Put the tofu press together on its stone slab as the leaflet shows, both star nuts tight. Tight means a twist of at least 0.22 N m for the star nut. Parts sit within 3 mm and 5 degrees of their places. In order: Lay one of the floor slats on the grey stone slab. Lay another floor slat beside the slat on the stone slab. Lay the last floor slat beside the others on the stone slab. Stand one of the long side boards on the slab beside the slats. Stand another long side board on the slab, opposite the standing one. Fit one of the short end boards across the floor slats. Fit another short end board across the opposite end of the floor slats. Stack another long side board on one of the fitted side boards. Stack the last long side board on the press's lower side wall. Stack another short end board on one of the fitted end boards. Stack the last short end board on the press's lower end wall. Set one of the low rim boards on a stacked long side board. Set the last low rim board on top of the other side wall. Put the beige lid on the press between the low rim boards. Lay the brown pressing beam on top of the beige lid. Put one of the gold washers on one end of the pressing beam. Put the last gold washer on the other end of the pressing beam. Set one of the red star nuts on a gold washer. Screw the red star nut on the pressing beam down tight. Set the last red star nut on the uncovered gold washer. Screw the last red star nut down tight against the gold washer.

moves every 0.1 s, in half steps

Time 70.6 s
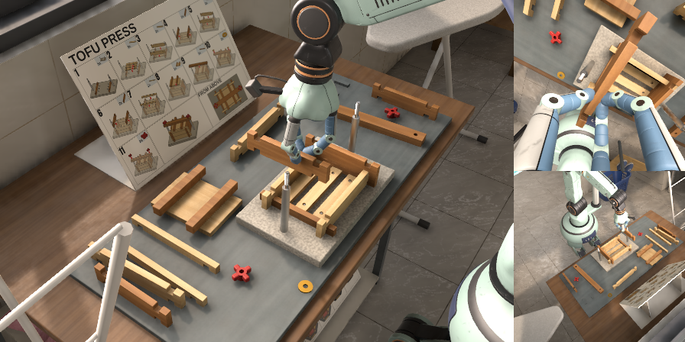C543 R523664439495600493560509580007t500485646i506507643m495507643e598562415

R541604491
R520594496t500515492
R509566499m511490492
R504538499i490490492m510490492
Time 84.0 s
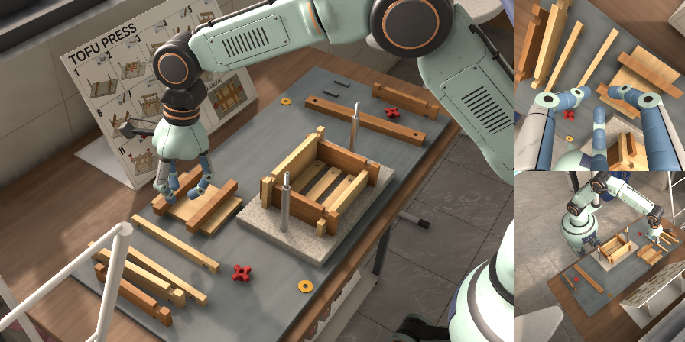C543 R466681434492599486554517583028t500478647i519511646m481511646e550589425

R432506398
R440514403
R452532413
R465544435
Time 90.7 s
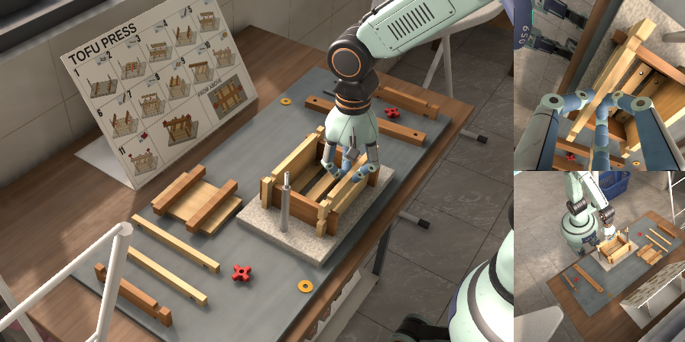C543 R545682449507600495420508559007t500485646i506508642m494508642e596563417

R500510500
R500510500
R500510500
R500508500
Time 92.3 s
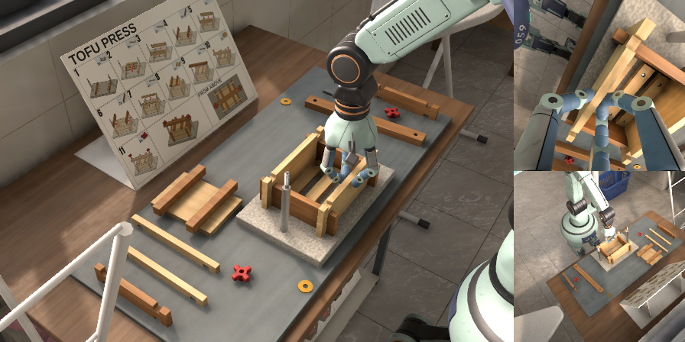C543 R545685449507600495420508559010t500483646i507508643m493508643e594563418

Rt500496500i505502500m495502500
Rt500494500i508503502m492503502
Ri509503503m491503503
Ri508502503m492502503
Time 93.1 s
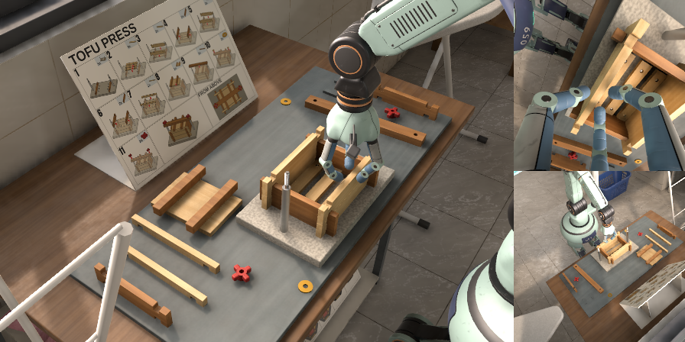C543 R546679450506600495422508562030t500477646i519512646m481512646e597562416

R549454547500526500500
R571472569500536500500
R585488584501544498500
R590496595501550498500
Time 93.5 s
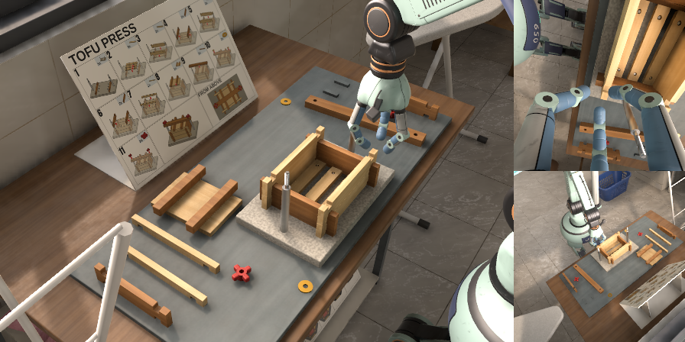C543 R562674465504600493444508582030t500477647i519512646m480512646e602561412

R588500600501554498500
R580502604501556498500
R576502611501558496500
R566502616501558496500
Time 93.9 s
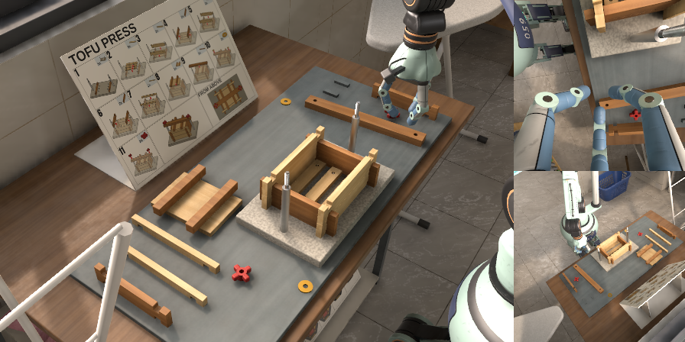C543 R579674488501600491483509598030t500477647i519512646m480512646e597563421

R557502621501560498500
R547504622501558498500
R540504624503558497500
R531514625503554499500
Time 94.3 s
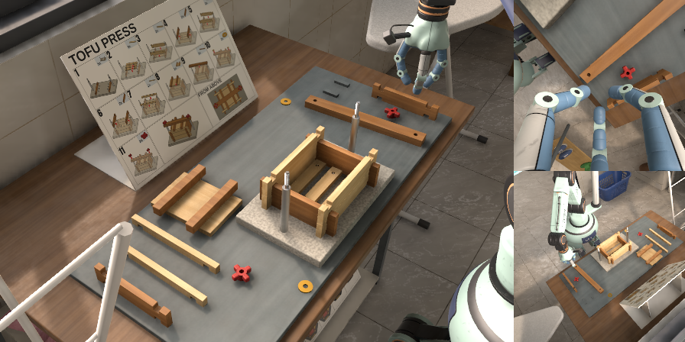C543 R589674515498600491526509596030t500477647i519512646m480512646e596570442

R526528621503550499500
R519554600503546499500
R512580576503540499500
R508580545502528501500
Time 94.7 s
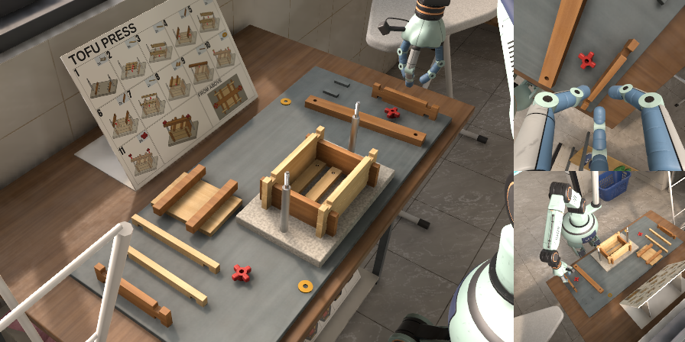C543 R593687534496600491555510583030t500477647i519512646m480512646e598582462

R502562518502518501500
R501538503
hold
hold
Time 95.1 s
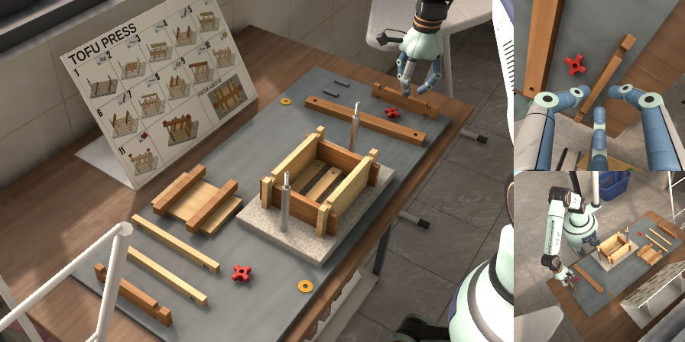C543 R593693535495600492559509580030t500477647i519512646m480512646e598586466

hold
R493512502
R489524502500502500500
R491526501
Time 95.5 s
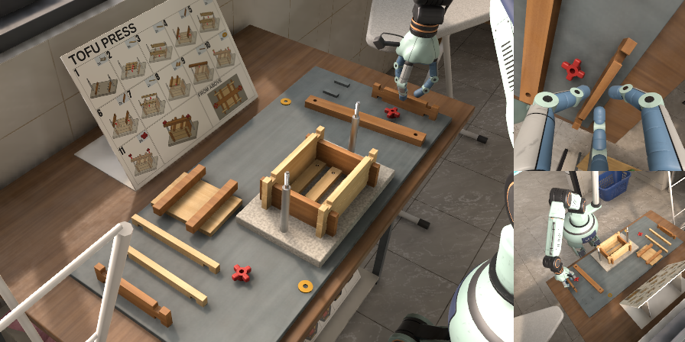C543 R591696535495600492560509580030t500477647i519512646m480512646e597587467

R496518501
R500510500
R500504500
hold
hold
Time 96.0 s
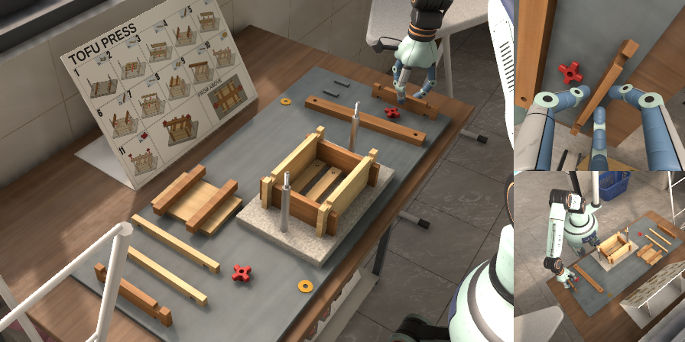C543 R591698535495600493560509580030t500477647i519512646m480512646e597588468

Rt500506499i497498500m504497500
hold
Rt500505500i497498500m504497500
Rt500504500i496498500m504498500
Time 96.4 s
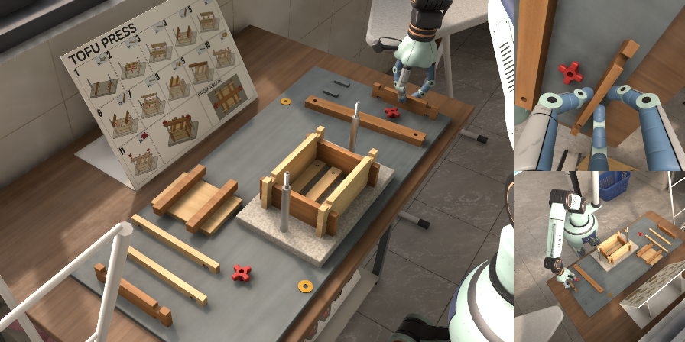C543 R591698535495600493560509580021t500482647i517510646m484509647e597588468

Rt500501500i497498500m504498500
Ri499499500m501499500
Rt500509495i490494494m511493493
Rt500519490i480488486m521487485
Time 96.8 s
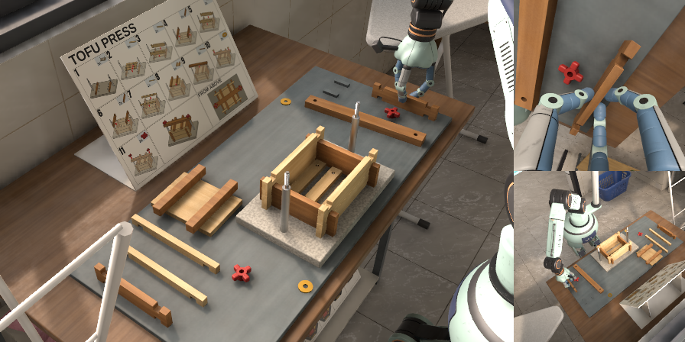C543 R591698535495600493560509580012t500484646i511508644m490508645e597588468

R500496500t500522487i476485482m525485481
R500480500t500523487i483486487m518485486
R500458500t500522487i483486486m518485485
R499428497
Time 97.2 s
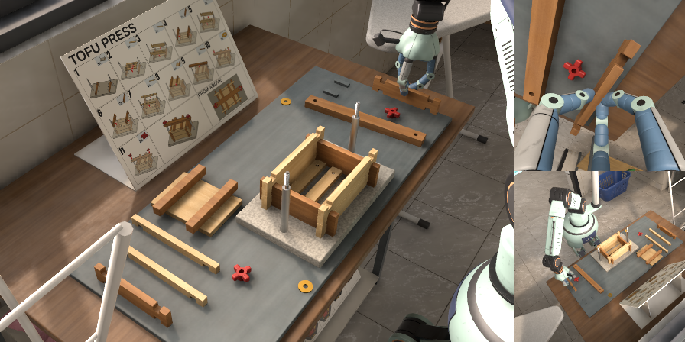C543 R591692535495600493560509580006t500485645i506507642m495507642e597586466

R496404494t500521488m517486485
R488390485i484487487m517486486
R481386476m516486486
R471388462500500500500
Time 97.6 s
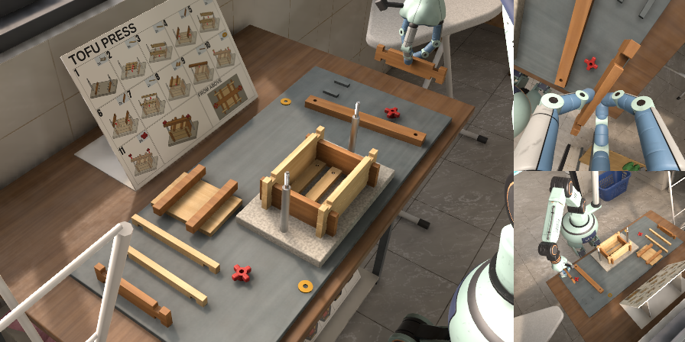C543 R588668531495600493560508580006t500485645i506507642m495507642e597578456

R462400451t500520489
R451414434i485487488m516486487
R442434423
R435454414
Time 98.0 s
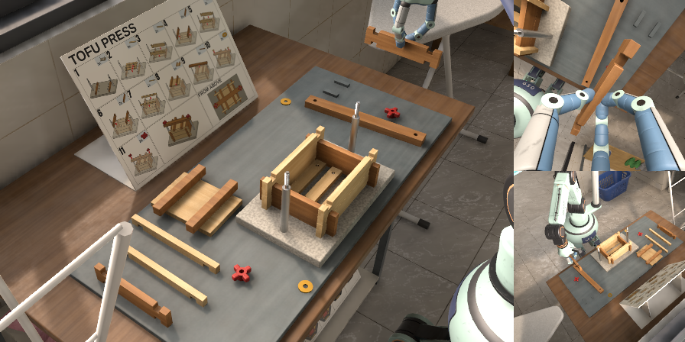C543 R577651516495600494560508580006t500485645i506507642m495507642e596569440

R428472408
R426486402i485488488m515487487
R426496402
R428504403
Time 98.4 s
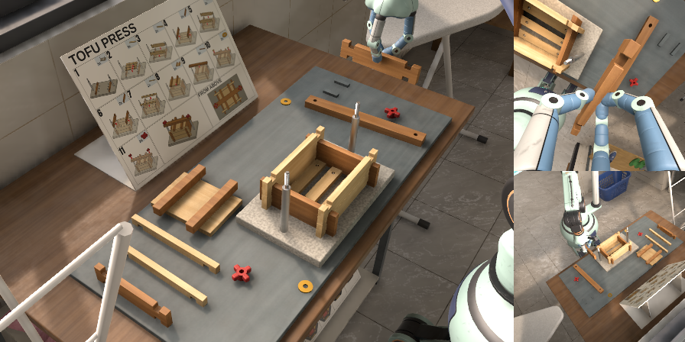C543 R561648495496600494560507580007t500485645i506507642m495507642e596564424

R429514406t500519489
R433538413
R438562422
R456584443
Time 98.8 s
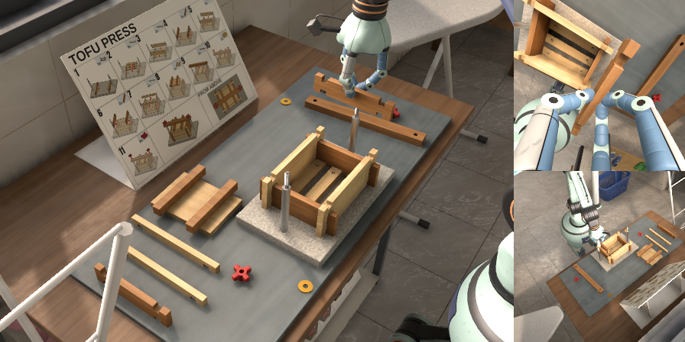C543 R547658478496600494560507580006t500485645i506507642m495507642e598563417

R474594466
R488580485
R496554494
R501528498
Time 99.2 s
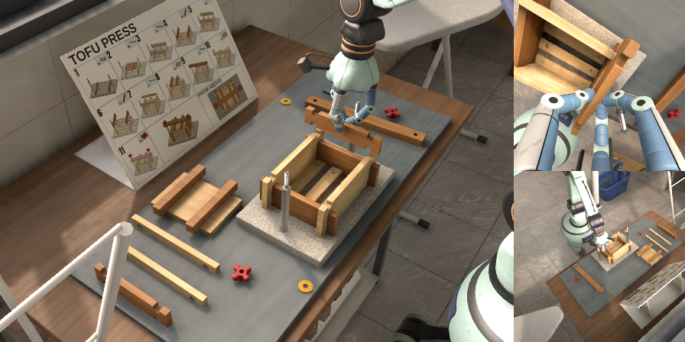C543 R545673474496600493560508580006t500485645i506507642m495507642e594564422

hold
hold
hold
R501502498
R503506499501500498500
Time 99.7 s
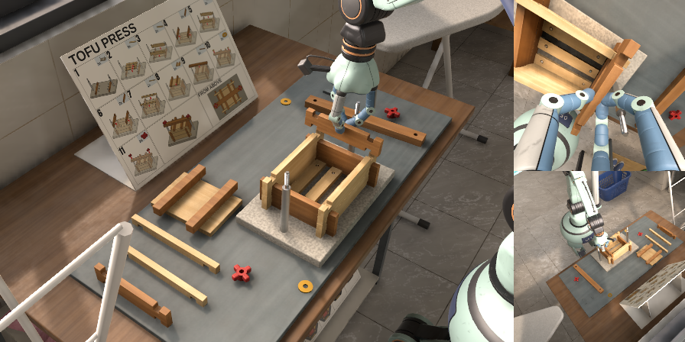C543 R545674474495600493560508580006t500485645i506507642m495507642e593564422

R503508497501500496500
R503510497501500496500
R501510498
R500510500
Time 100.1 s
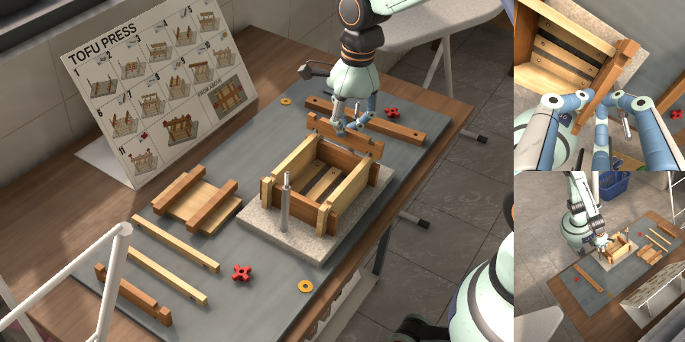C543 R546676474498600494560506580006t500485645i506507642m495507642e593565423

R500510500
R500510500
R500508500
R500508500
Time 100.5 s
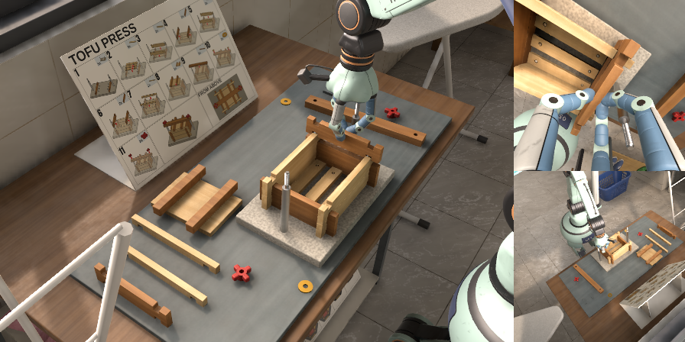C543 R546678474498600494560506580006t500485645i506507642m495507642e592565424

R500510500
R500510500
R500510500
R500508500
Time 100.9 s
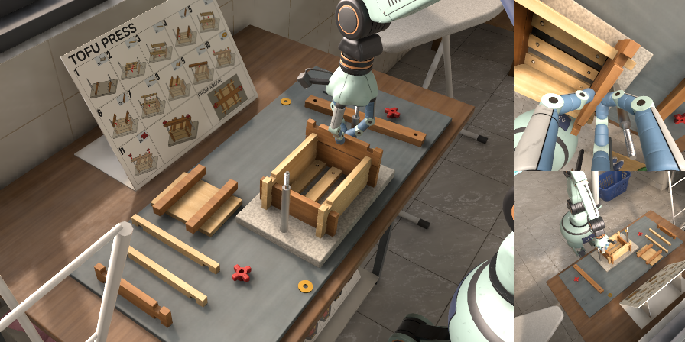C543 R546680474498600494560506580006t500485645i506507642m495507642e591565425

R500504500
hold
Rt500520489
hold
R500502500t500515493i488490492m512490491
Rt500505498i496497498m504496498
Rt500499500i501501500m499500500
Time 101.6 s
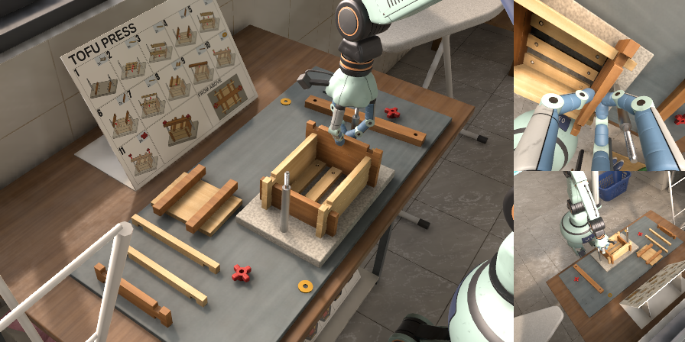C543 R546680474498600494560506580007t500484646i506507642m495507643e591565425

Rt500497500i503502500m497502500
Rt500495500i504502500m496502500
hold
Rt500499500
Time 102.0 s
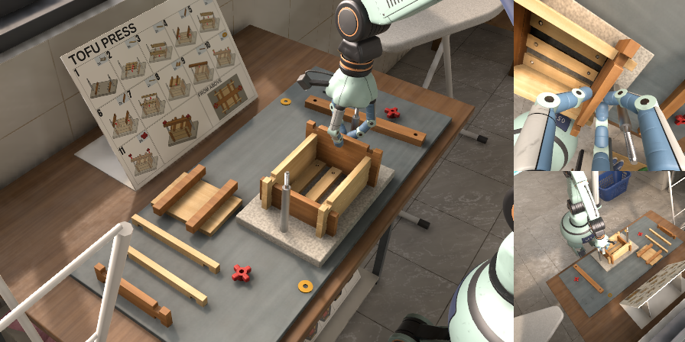C543 R546681474498600494560506580016t500479646i510509643m491510643e591565425

Rt500499500i504501501m495502501
R500496500t500499500i506501502m492502502
R500480500t500498501i507501503m492501503
R496464499501498498500i506501503m494501503
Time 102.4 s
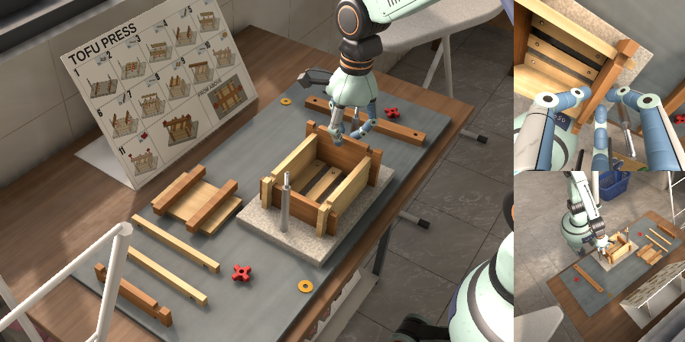C543 R546679474498600494560506580024t500478646i516510644m485511645e592565424

R477464494500488500500i504501502m496500502
R451476489500474500500t500499500
R419494485498454499500m498500500
R393508478498440499500
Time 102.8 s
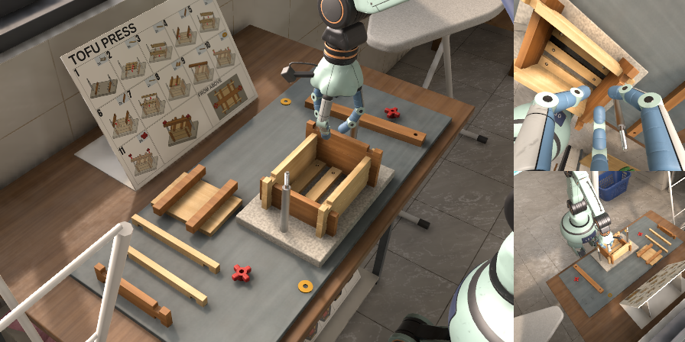C543 R536674472499600494543506590029t500477647i519511646m481511647e589566425

R385514473499430502500i501500500
R390514470499428502500
R395514466499426502500
R400516463497426501500
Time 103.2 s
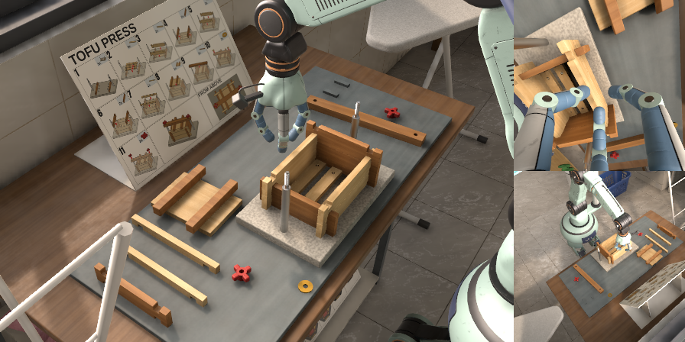C543 R511676466503600494490507599030t500477647i520511646m480511646e574573430

R406516461497426503500
R411514459499426504500
R417514452499426502500
R421514447499428502500
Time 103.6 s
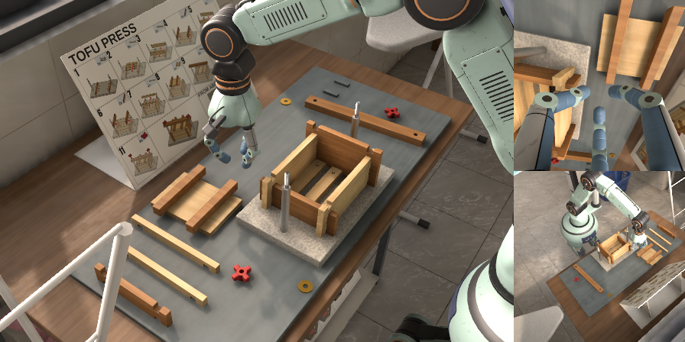C543 R492679457506600495438508578030t500477647i520511646m480511647e561581430

R424514444497428501500
R426512438497426501500
R434514435499428502500
R438514428499428502500
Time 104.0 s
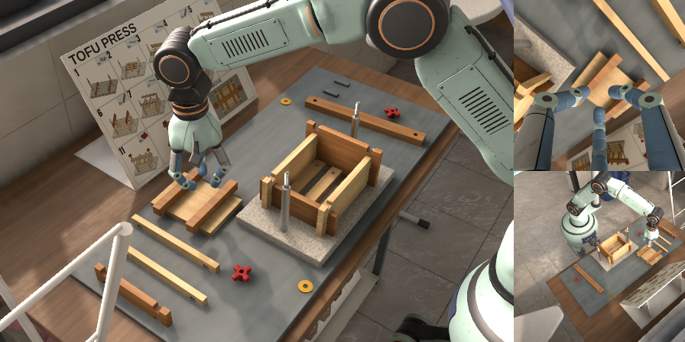C543 R476682444508600497406509534030t500477647i520511646m480511647e550589426

R438514422500426500500
R443512419500426500500
R448514412499426502500
R449514408499428502500
